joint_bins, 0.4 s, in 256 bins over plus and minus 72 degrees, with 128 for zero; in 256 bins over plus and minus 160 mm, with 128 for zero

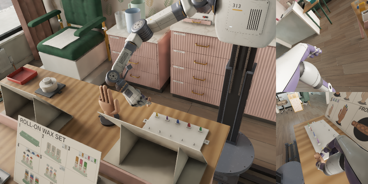R joints 37 58 -57 60 131 -79 -54, 440 -357 74, -53 47 -71, 66 75 0, 3, tips 15 35 124, 16 61 125, 6 45 63, -10 43 56, -22 42 51. L joints 119 63 -93 132 -103 96 -95, 450 250 430, 0 0 -100, -94 -34 0, 96, tips 15 12 123, 21 -106 124, 4 -106 125, -13 -107 122, -28 -104 102. Torso joints 852. Base. Camera 1269 137 913, -65 -43 -62, -50 86 -8

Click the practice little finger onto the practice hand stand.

123 119 132 104 139 122 128 0 129 128 128 128 128 128 128 128 128 128 128 128 128 128 128 128 128 128 128 128 128 128 255 128 128 128 128 128 128 128 128 128 128 128 128 128 128 128 128 128 128 128
